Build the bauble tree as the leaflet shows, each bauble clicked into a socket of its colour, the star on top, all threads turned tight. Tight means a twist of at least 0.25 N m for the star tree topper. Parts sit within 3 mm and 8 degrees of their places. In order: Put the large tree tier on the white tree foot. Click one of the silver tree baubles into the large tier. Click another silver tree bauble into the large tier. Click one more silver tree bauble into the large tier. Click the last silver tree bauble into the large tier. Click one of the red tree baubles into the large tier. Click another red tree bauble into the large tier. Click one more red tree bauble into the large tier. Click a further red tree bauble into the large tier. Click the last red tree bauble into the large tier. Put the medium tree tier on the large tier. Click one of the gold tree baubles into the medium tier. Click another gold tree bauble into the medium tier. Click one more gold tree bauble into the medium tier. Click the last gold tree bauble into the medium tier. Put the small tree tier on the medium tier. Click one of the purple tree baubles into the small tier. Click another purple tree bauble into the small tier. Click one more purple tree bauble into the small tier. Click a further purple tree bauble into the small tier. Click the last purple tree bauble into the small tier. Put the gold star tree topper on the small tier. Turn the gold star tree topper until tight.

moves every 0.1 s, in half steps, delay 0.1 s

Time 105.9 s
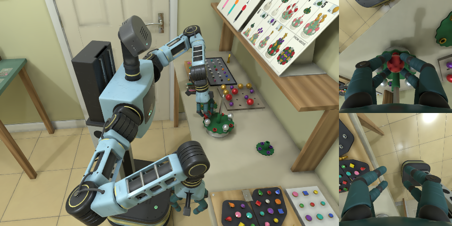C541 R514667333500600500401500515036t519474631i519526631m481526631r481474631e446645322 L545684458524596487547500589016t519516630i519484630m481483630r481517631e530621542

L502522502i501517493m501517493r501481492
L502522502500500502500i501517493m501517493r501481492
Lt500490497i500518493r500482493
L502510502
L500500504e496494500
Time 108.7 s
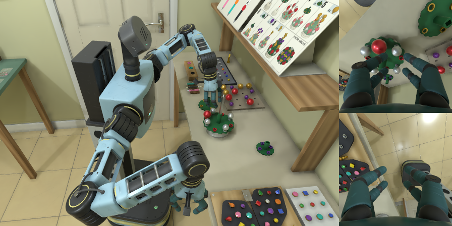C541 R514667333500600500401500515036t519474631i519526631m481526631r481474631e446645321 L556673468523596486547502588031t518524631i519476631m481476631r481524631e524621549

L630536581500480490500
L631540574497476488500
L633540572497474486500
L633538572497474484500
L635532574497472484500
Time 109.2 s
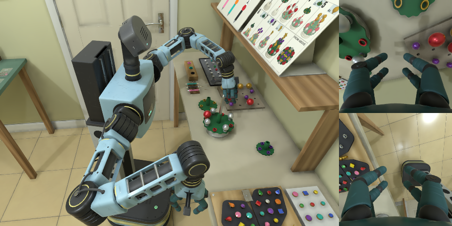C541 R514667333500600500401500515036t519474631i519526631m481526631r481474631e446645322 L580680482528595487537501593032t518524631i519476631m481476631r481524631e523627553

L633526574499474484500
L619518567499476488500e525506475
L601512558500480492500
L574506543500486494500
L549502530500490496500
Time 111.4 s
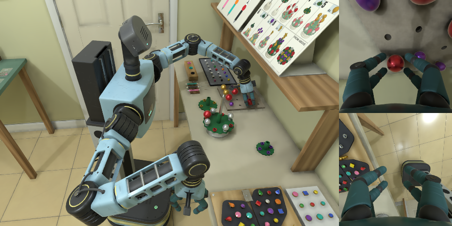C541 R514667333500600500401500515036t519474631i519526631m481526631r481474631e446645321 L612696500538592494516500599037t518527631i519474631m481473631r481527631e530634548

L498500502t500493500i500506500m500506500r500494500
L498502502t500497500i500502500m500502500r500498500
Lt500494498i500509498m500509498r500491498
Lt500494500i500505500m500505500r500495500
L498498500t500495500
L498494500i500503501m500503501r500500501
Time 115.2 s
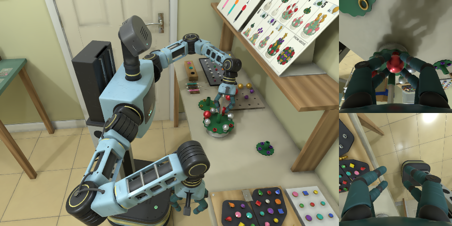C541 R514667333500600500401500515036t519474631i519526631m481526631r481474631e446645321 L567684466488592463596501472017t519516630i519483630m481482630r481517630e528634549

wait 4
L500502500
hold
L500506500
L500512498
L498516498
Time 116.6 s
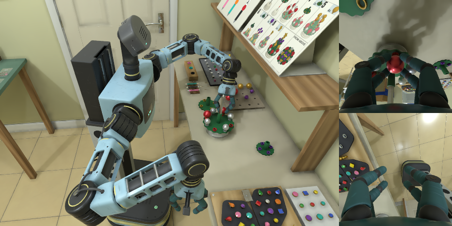C541 R513667333500600500401500515036t519474631i519526631m481526631r481474631e446645321 L567685466489592462596500472016t519516630i519483630m481482630r481517630e529634549

L500492502
L500488502
L498488502
hold
hold
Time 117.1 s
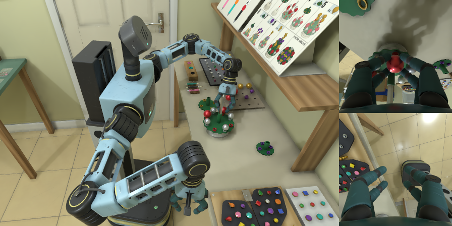C541 R514667333500600500401500515036t519474631i519526631m481526631r481474631e446645321 L567684466489592463596501472016t519516630i519483630m481482630r481517630e529634549

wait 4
L498500502t500495498i500509497m500509497r500492497
L500502502t499500500i500501500m500499500r500499500
L500504502t500502500i500498500m500498500r500502500
L500506502t500504500i500496500m500496500r500504500
hold
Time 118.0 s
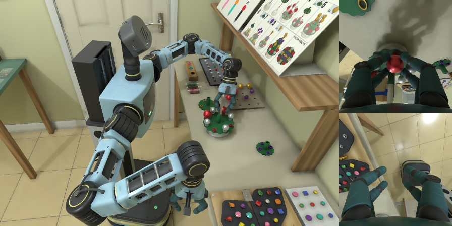C541 R514667333500600500401500515036t519474631i519526631m481526631r481474631e446645321 L567684466489592463596500472019t519517630i519482631m481480631r481518631e529634549

L498500500
L496480500
L498460506502502500500t500502500i500498500r500501500
L503450534514510495500t500503501m500499501r500502501
L509452568530520489500e494468498
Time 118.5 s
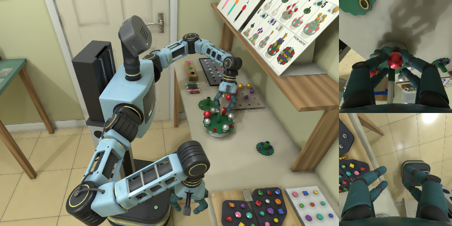C541 R514667333500600500401500515036t519474631i519526631m481526631r481474631e446645321 L567682466489592463596500472026t519521630i519479630m481477631r481522630e528634549

L519472605545534480500i500498501e488468505
L528490633555548474500m500499500r500501500e484476511
L538504648557560470500t500501500e479486519
L549510654557570466500e471496529
L559514652548580462500
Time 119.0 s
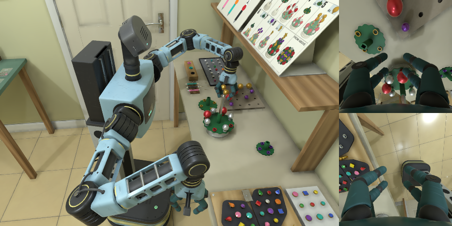C541 R514667333500600500401500515036t519474631i519526631m481526631r481474631e446645321 L573677489498600495584498446032t519524631i519476631m481476631r481524631e526629551

L566520647540588460500
L574536641529598465500
L580550631519604473500
L579560609506604498500
L572558583499598524500
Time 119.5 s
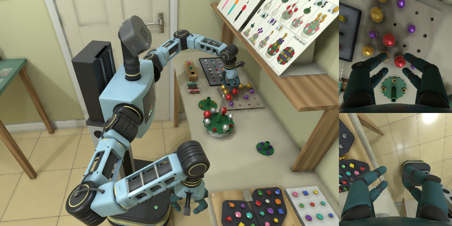C541 R514667333500600500401500515036t519474631i519526631m481526631r481474631e446645321 L588683517524597508535499406032t519524631i519476631m481476631r481524631e516633561

L558542552498580544500
L541524524498560550500e581488426
L524508507500540542500
L512498499501524530500
L504496500503512516500
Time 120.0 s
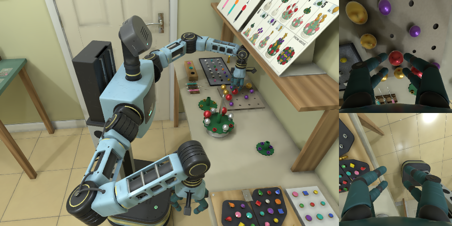C541 R514667333500600500401500515036t519474631i519526631m481526631r481474631e446645322 L597690525497600500488500401032t519524631i519476631m481476631r481524631e525634553

L500496500502506508500
hold
hold
hold
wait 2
L498512500t500502500i500498500m500498500r500503500
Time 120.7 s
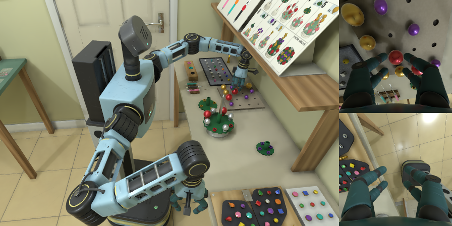C541 R514667333500600500401500515036t519474631i519526631m481526631r481474631e446645321 L597690525492600501484500401032t519524631i519476631m481476631r481524631e529634548

L498524498
L498532498m500498500
L498530500
L498522500
L498516500
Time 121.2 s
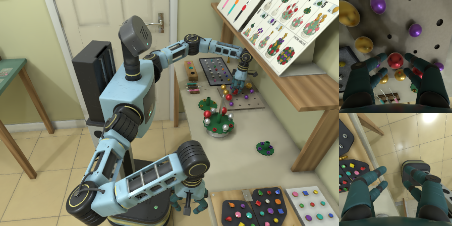C541 R514667333500600500401500515036t519474631i519526631m481526631r481474631e446645321 L598694525491600502484500401036t519526631i519474632m481474631r481527631e529635548

L498510500
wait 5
L498498500
hold
hold
Lt500489500i500511500m500511500r500488500
L498500500t500497500i500506499m500506499r500495499
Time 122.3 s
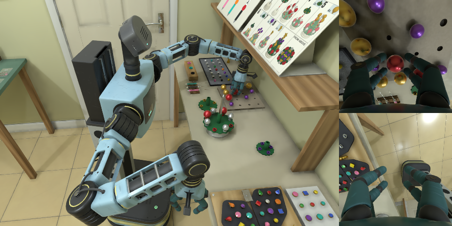C541 R514667333500600500401500515036t519474631i519526631m481526631r481474631e446645321 L598696525492600501484500401036t519526631i519474632m481474631r481527631e529636548

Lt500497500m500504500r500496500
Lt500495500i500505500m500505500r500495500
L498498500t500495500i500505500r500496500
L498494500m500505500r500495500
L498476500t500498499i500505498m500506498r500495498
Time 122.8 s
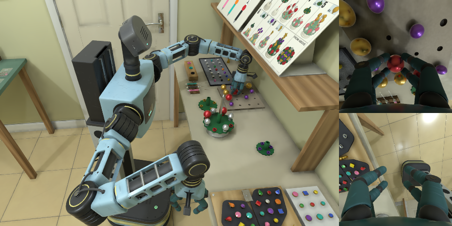C541 R514667333500600500401500515036t519474631i519526631m481526631r481474631e446645321 L597696525492600501484500401021t519518631i519481632m481481632r481520631e529636548

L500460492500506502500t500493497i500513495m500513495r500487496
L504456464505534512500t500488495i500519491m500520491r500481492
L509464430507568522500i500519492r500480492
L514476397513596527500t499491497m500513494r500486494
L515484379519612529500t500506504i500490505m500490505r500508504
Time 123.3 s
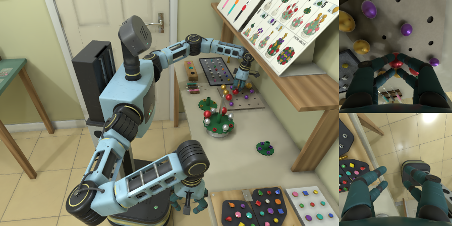C541 R514667333500600500401500515036t519474631i519526631m481526631r481474631e446645321 L598691522489599503475500403003t519511628i519491628m481492627r481510628e533634543

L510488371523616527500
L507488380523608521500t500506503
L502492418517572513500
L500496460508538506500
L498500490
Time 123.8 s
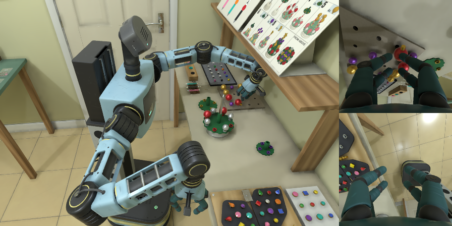C541 R514667332500600500401500515036t519474631i519526631m481526631r481474631e446645322 L600688499482594528416500446012t519514631i519486631m481486631r481514631e543633518

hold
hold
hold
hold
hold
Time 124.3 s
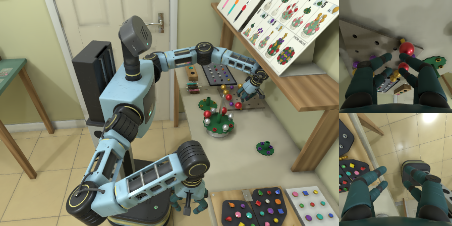C541 R514667333500600500401500515036t519474631i519526631m481526631r481474631e446645322 L600688496484593532411500455014t519515631i519485631m481485631r481515631e543633517

hold
L494500500500484500500t500512500i500488500m500488500r500512500
L490500498498466498500t500521500i500479500m500479500r500521500
L484502497498440498500
L478504495496416496500
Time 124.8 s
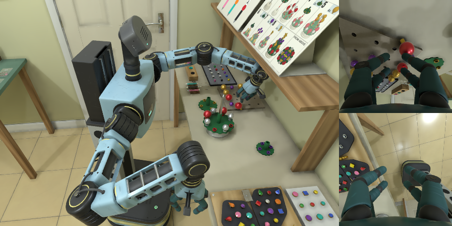C541 R514667333500600500401500515036t519474631i519526631m481526631r481474631e446645322 L600688496482593531414500449031t519524632i519477631m481477631r481523631e543633516

L474504493496396496500
L470504491496384496500
L470502491498378498500
L472500491498374500500
L474498491498372504500
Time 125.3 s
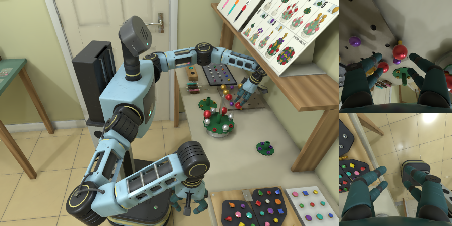C541 R514667333500600500401500515036t519474631i519526631m481526631r481474631e446645322 L595689494469595511466500406055t519536631i519464631m481464631r481536631e542635521

L478496489498372506500
L481494487496374510500e475502563
L483490487493374512500e471500569
L487488487489374515500e465500574
L491486488483374515500
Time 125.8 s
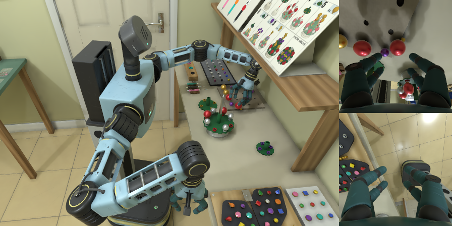C541 R514667333500600500401500515036t519474631i519526631m481526631r481474631e446645322 L591688490469593482551500414055t519536631i519464631m481464631r481536631e538636533

L495484488479374513500
L498484490474376511500
L500482492470376507500
L502484494468376501500
L504484500466376495500
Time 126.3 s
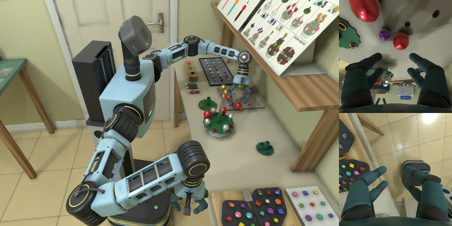C541 R514667333500600500401500515036t519474631i519526631m481526631r481474631e446645322 L591685487492587451599500484055t519536631i519464631m481464631r481536631e527637551

L506486504466378489500
L507486512465380481500
L507488516465384475500
L505484516467398471500
L501482512471416469500
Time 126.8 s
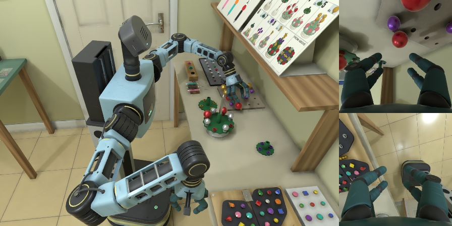C541 R514667333500600500401500515036t519474631i519526631m481526631r481474631e446645322 L594683489545574450576498565055t519536631i519464631m481464631r481536631e510640565

L500484508477440473500
L500486506485460479500
L500492506491476486500
hold
hold
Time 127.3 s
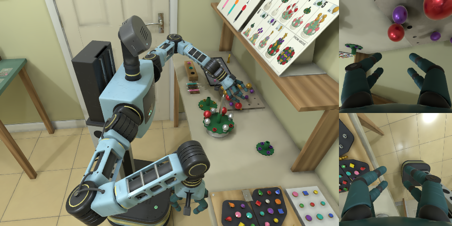C541 R514667333500600500401500515036t519474631i519526631m481526631r481474631e446645321 L595680491575557466542500591055t519536631i519464631m481464631r481536631e505642568

hold
hold
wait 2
L500526498
L502552496e512504493
L502568496e516506493
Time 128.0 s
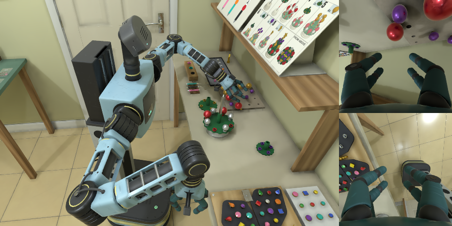C541 R514667333500600500401500515036t519474631i519526631m481526631r481474631e446645321 L595681491576556467540500592055t519536631i519464631m481464631r481536631e505643568

L500566498e516506495
L500552500
L498538500
L498522500
hold
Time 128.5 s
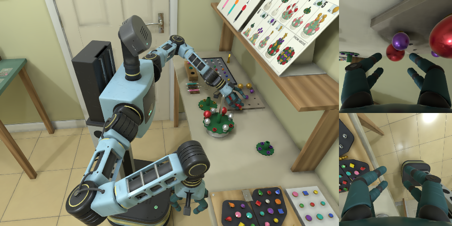C541 R514667333500600500401500515036t519474631i519526631m481526631r481474631e446645321 L596693491576556467540500592055t519536631i519464631m481464631r481536631e507644567

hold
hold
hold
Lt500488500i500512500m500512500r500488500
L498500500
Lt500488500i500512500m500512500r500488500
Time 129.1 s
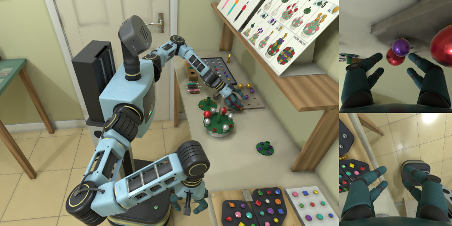C541 R514667333500600500401500515036t519474631i519526631m481526631r481474631e446645321 L596694491576556467540500592046t519531631i519468631m481468631r481532631e508644567

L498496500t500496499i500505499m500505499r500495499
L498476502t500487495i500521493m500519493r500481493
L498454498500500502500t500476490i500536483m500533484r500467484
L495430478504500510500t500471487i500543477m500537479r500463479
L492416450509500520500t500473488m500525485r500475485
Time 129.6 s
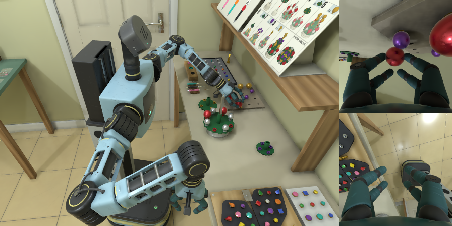C541 R514667333500600500401500515036t519474631i519526631m481526631r481474631e446645321 L596690490576556467540500592033t519524630i519474631m481494624r481506624e507644567

L484414419517500529500t500475489i500538478m500522487r500478487e576442449
L477420395524502539500t500513507i500483509m500485508r500515508e599428422
L471428383528504543500m500485507r500515507e604416399
L474448411522504535500i500483507
L482468447
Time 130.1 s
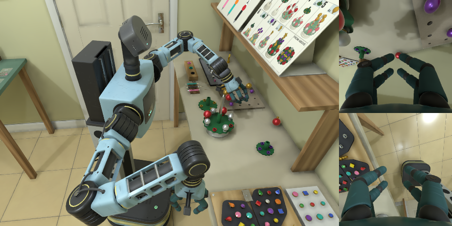C541 R514667333500600500401500515036t519474631i519526631m481526631r481474631e446645321 L593675473561575475541497591014t519517630i519487630m481485630r481514630e521633557

hold
hold
hold
hold
hold
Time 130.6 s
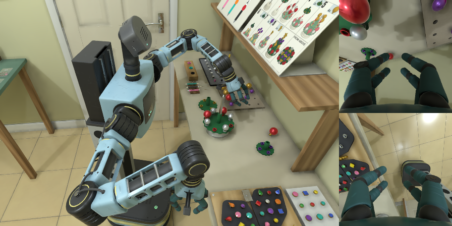C541 R514667333500600500401500515036t519474631i519526631m481526631r481474631e446646321 L591673469556580477542496591024t519520631i519480631m481480631r481520631e526628550

hold
hold
hold
hold
hold
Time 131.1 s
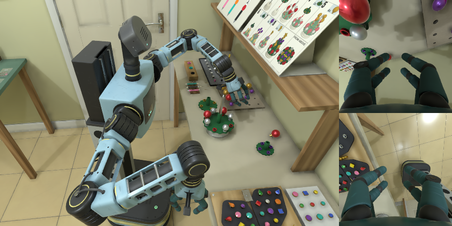C541 R514667333500600500401500515036t519474631i519526631m481526631r481474631e446645321 L591673469556580477542496591024t519520631i519480631m481480631r481520631e526629550

hold
hold
hold
L495504518502506506500t500507500i500493500m500493500r500507500
L494510536505514512500
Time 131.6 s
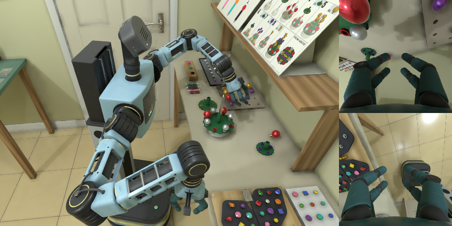C541 R514667333500600500401500515036t519474631i519526631m481526631r481474631e446645321 L591673469556580477542496591024t519520631i519480631m481480631r481520631e526629550

L489520567511526520500
L486530591515536527500t500502500
L483536611519546531500i500499500
L481540623524552535500
L482542629528560535500
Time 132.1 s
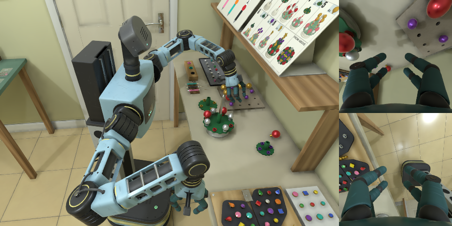C541 R514667333500600500401500515036t519474631i519526631m481526631r481474631e446646321 L588678484537589475561497579037t519527631i519473631m481473631r481526631e521632557

L482542629532566535500
L487540613533566531500
L492536590533560527500
L497528560527548519500e519492483
L498518538521534513500
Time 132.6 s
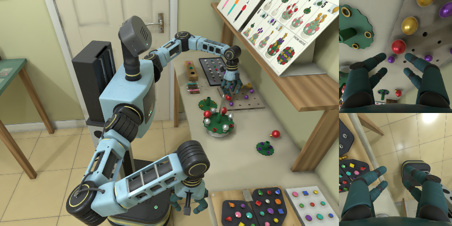C541 R514667333500600500401500515036t519474631i519526631m481526631r481474631e446646321 L585686505511598483587499550037t519527631i519473631m481473631r481527631e518635560

L499508520512520505500
hold
hold
hold
hold
hold
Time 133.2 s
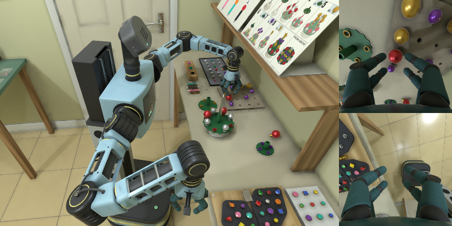C541 R514667333500600500401500515036t519474631i519526631m481526631r481474631e446646321 L585688510503600491594500535037t519527631i519473631m481473631r481527631e520634558

hold
L498514498
L498530498502498500500
L498540498
L498538500
L500530500
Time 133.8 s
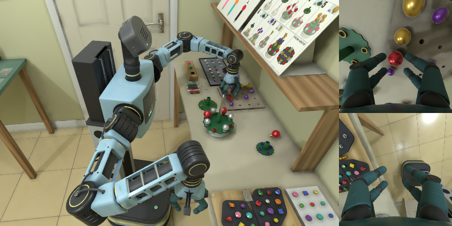C541 R514667333500600500401500515036t519474631i519526631m481526631r481474631e446646321 L585693510503600492593500536037t519527631i519473631m481473631r481527631e520635558

L498520500
L498512500
hold
hold
hold
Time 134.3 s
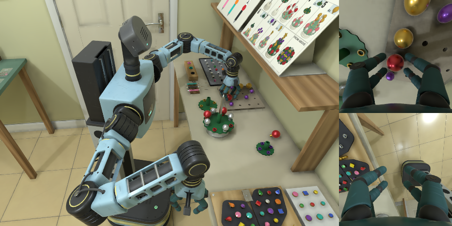C541 R514667333500600500401500515036t519474631i519526631m481526631r481474631e446646321 L585696510503600492593500536037t519527631i519473631m481473631r481527631e520636558

Lt500494500i500506500m500505500r500495500
L498500500t500495500i500504500m500504500r500496500
Lt500495499i500507499m500507499r500493499
Lt500495500i500504500m500504500r500497500
Lt500495500i500504500m500504500r500496500
Li500504501m500504501r500497501
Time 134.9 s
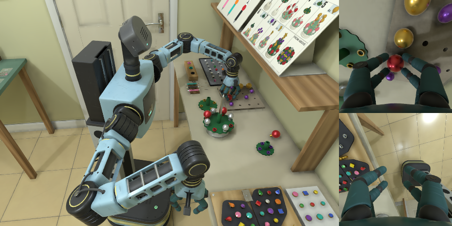C541 R514667333500600500401500515036t519474631i519526631m481526631r481474631e446646321 L585696510503600492593500536026t519521631i519479631m481479630r481521630e520636558

Lt500501500i500504501r500496501
L498496502t500501500i500499500m500499500r500496500
L500486502t500496499i500505499m500504499r500496499
L500474502t500490497i500512496m500512496r500489496
L498466500t500489496i500515494m500515494r500486494
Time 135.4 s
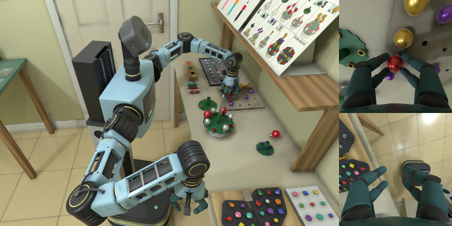C541 R514667333500600500401500515036t519474631i519526631m481526631r481474631e446646321 L585695510503600492593500536021t519518631i519481632m481480631r481518631e520636558

L494466492500506500500t500491497
L476468463502534502500m500513495
L459468428506568502500
L451468396510600502500
L457466380514618499500e550470442
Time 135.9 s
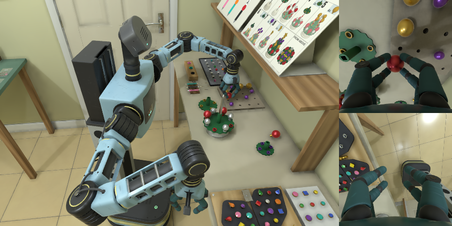C541 R514667333500600500401500515036t519474631i519526631m481526631r481474631e446646321 L583690506502600493597500522017t519516630i519483631m481482630r481517630e521634557

L475464377518626497500t499491497i500515495m500514495r500486495e559464423
L493460378518628493500t499490497i500517494m500516494r500484494e560462411
L513456381518630489500t499488496i500518493m500518493r500482493
L523454383515630487500
L525452383509630488500
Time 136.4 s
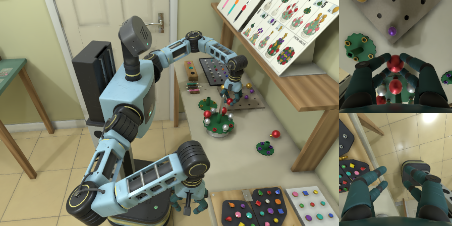C541 R514667333500600500401500515036t519474631i519526631m481526631r481474631e446645321 L579681479504600505575500434016t519516630i519483631m481483630r481517630e532628542

L519454379504630492500
L501458376498630504500
L483466377497628514500
L465478393499612524500
L458488416501594528500
